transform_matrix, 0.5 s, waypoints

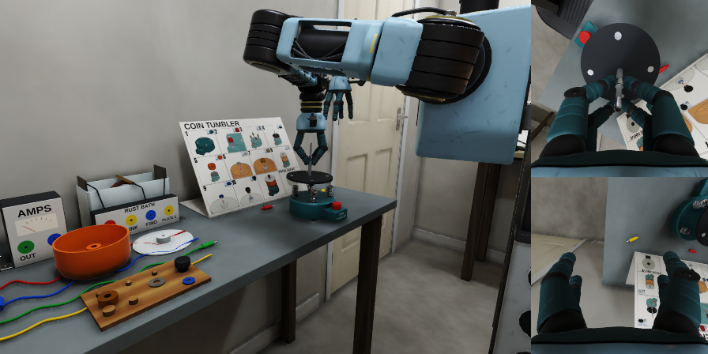R 459 -298 273, 0 0 -100, 0 100 0, 112, tips 19 -66 131, 19 66 131, -19 66 131, -19 -66 131. L 422 -40 160, 0 1 -100, 84 55 0, 4, tips 18 10 130, 19 -10 131, -19 -4 130, -19 7 130. Base. Camera -21 740 321, 60 -77 -23, -79 -61 -1
right matrix: -1.000 0.000 -0.002 0.459 0.000 1.000 0.001 -0.298 0.002 0.001 -1.000 0.273; gripper: 0.112; thumb: 0.019 -0.066 0.131; index: 0.019 0.066 0.131; middle: -0.019 0.066 0.131; ring: -0.019 -0.066 0.131
left matrix: -0.546 0.838 -0.004 0.422 0.837 0.546 0.008 -0.040 0.009 0.001 -1.000 0.160; gripper: 0.004; thumb: 0.018 0.010 0.130; index: 0.019 -0.010 0.131; middle: -0.019 -0.004 0.130; ring: -0.019 0.007 0.130
base: 0.000 0.000 0.000

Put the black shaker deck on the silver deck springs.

right matrix: -1.000 0.000 -0.002 0.459 0.000 1.000 0.000 -0.297 0.002 0.000 -1.000 0.273
left matrix: -0.546 0.838 0.001 0.421 0.838 0.546 0.001 -0.055 0.000 0.002 -1.000 0.152; gripper: 0.000; thumb: 0.018 0.000 0.126; index: 0.019 0.006 0.124; middle: -0.019 0.010 0.122; ring: -0.019 -0.008 0.123
